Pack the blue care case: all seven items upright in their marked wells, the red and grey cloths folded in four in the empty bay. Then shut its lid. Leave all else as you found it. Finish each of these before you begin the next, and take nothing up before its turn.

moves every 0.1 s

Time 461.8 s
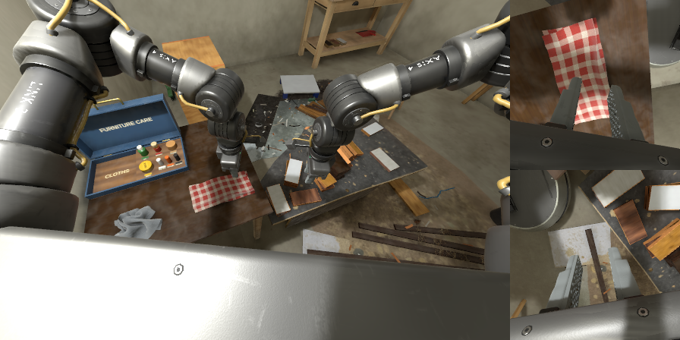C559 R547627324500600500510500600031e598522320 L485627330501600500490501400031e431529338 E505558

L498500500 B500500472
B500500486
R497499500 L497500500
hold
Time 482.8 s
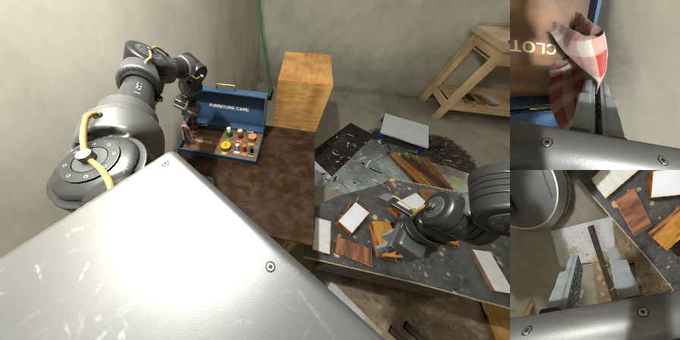C556 R592627278500600500568500574031e630523244 L412643430458590509412457519004e429553371 E542555

hold
L501500500
hold
hold
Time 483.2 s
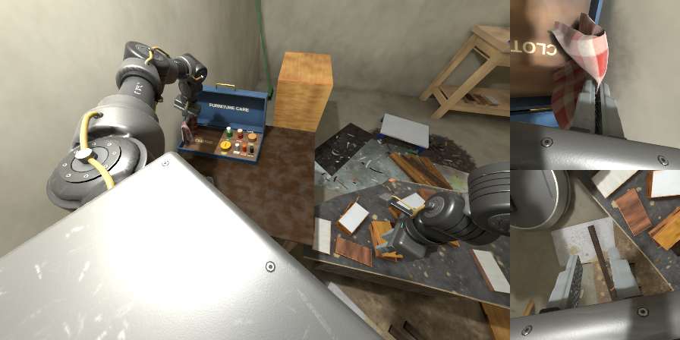C555 R592627278500600500568500574031e630523244 L412643430458590509412457519004e429553371 E542555

L500500500
hold
hold
hold
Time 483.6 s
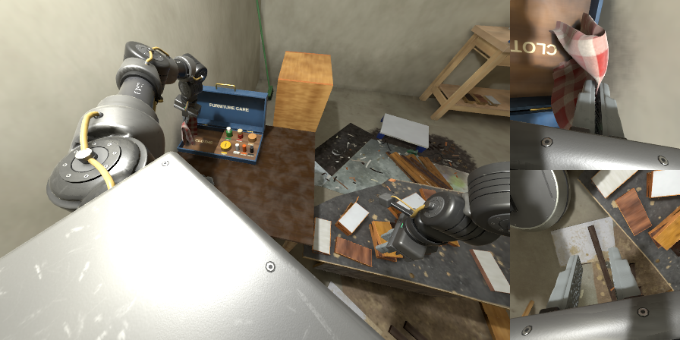C555 R592627278500600500568500574031e630523244 L412643430458590509412457519004e429553371 E542555

hold
hold
hold
hold
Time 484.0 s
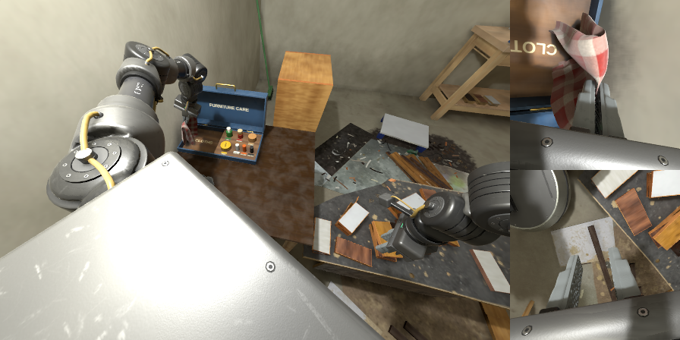C555 R592627278500600500568500574031e630523244 L412643430458590509412457519004e429553371 E542555

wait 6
L498500500500500501500
L496500501
L493502502501500503500
L491504503501500504500
